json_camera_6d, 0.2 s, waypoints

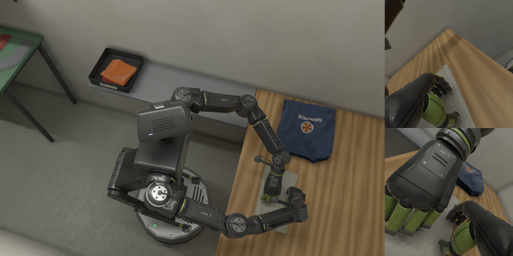R 465 348 1436, -1 47 88, 37 -82 44, 48, tips 15 15 124, 21 78 125, 4 79 125, -13 79 122, -28 80 109. L 359 316 1454, 0 47 88, 27 -85 46, 48, tips 15 -15 124, 21 -78 125, 4 -79 125, -13 -79 122, -28 -80 109. Base. Camera 1464, 0 -48 -88
{"right": {"position": [0.465, 0.348, 1.436], "rotation": [-0.930, -0.326, 0.170, 0.368, -0.818, 0.442], "gripper": 0.048, "thumb": [0.015, 0.015, 0.124], "index": [0.021, 0.078, 0.125], "middle": [0.004, 0.079, 0.125], "ring": [-0.013, 0.079, 0.122], "little": [-0.028, 0.080, 0.109]}, "left": {"position": [0.359, 0.316, 1.454], "rotation": [-0.964, -0.237, 0.124, 0.268, -0.849, 0.455], "gripper": 0.048, "thumb": [0.015, -0.015, 0.124], "index": [0.021, -0.078, 0.125], "middle": [0.004, -0.079, 0.125], "ring": [-0.013, -0.079, 0.122], "little": [-0.028, -0.080, 0.109]}, "base": [0.000, 0.000, 0.000]}

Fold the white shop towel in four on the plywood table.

{"right": {"position": [0.464, 0.354, 1.447], "rotation": [-0.930, -0.326, 0.169, 0.367, -0.819, 0.441], "gripper": 0.048, "thumb": [0.015, 0.015, 0.124], "index": [0.021, 0.078, 0.125], "middle": [0.004, 0.079, 0.125], "ring": [-0.013, 0.079, 0.122], "little": [-0.028, 0.080, 0.109]}, "left": {"position": [0.360, 0.322, 1.465], "rotation": [-0.964, -0.232, 0.134, 0.268, -0.848, 0.457], "gripper": 0.048, "thumb": [0.015, -0.015, 0.124], "index": [0.021, -0.078, 0.125], "middle": [0.004, -0.079, 0.125], "ring": [-0.013, -0.079, 0.122], "little": [-0.028, -0.080, 0.109]}, "base": [0.000, 0.000, 0.000]}
